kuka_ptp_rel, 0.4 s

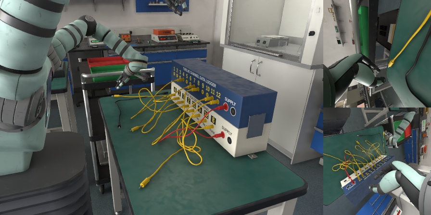R joints 169 50 -127 76 -56 89 91, 504 -98 452, 45 -38 -80, 0 90 -43, 9, tips 13 24 104, 13 54 105, 5 37 63. L joints 117 77 -132 97 -131 125 -119, 401 469 68, -65 1 -76, -4 -100 3, 9, tips 13 -24 104, 13 -54 105, 5 -36 62. Torso joints 177. Base. Camera 218 -733 458, 31 87 -39, 94 -34 -1

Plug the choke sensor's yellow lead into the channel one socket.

R: PTP_REL {A1 -0.05, A2 0.00, A3 -0.01, A4 -0.04, A5 0.00, A6 0.00, A7 -0.04}
R: GRIP(8.8)
L: PTP_REL {A1 0.35, A2 2.13, A3 -2.13, A4 4.92, A5 -7.26, A6 -8.07, A7 -2.44}
L: GRIP(8.6)
